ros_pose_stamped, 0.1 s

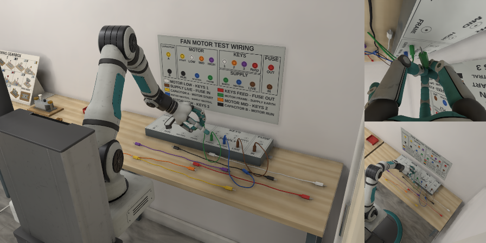R 666 -16 115, 49 -64 -59, 67 -16 73, 0, tips 0 -4 132, 8 -2 146, 6 6 134, -5 6 133, -112 -36 129. Base. Camera -489 -626 814, 75 47 -46, 50 -86 -5
pose: {position: {x: 0.6659, y: -0.0164, z: 0.1147}, orientation: {x: 0.760, y: 0.466, z: 0.044, w: 0.451}}
gripper: {position: 0.0000}
thumb: {thumb_x: 0.0000, thumb_y: -0.0040, thumb_z: 0.1316}
index: {index_x: 0.0085, index_y: -0.0019, index_z: 0.1461}
middle: {middle_x: 0.0060, middle_y: 0.0057, middle_z: 0.1335}
ring: {ring_x: -0.0048, ring_y: 0.0056, ring_z: 0.1333}
little: {little_x: -0.1119, little_y: -0.0359, little_z: 0.1294}
base: {forward: 0.0000, left: 0.0000, turn_left: 0.000}

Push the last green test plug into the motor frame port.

pose: {position: {x: 0.6669, y: -0.0178, z: 0.1067}, orientation: {x: 0.758, y: 0.468, z: 0.045, w: 0.452}}
gripper: {position: 0.0053}
thumb: {thumb_x: 0.0000, thumb_y: 0.0119, thumb_z: 0.1156}
index: {index_x: -0.0045, index_y: 0.0001, index_z: 0.1391}
middle: {middle_x: -0.0063, middle_y: -0.0077, middle_z: 0.1178}
ring: {ring_x: 0.0062, ring_y: -0.0087, ring_z: 0.1177}
little: {little_x: -0.1120, little_y: -0.0359, little_z: 0.1293}
